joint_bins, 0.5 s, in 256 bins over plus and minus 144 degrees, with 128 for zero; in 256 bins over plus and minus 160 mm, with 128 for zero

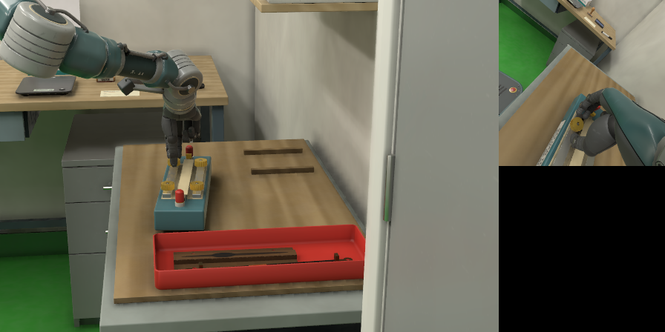R joints 56 59 -83 102 100 -49 -59, 439 -145 86, -1 -1 -100, 4 100 -1, 34, tips 15 22 124, 24 71 125, 7 71 125, -10 40 66, -22 39 60. Torso joints 793. Base. Camera 415 -1785 623, 10 94 -32, 99 -11 0

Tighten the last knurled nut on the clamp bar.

134 114 124 114 132 97 85 80 128 131 128 128 125 128 128 126 128 128 128 128 128 128 128 127 128 128 128
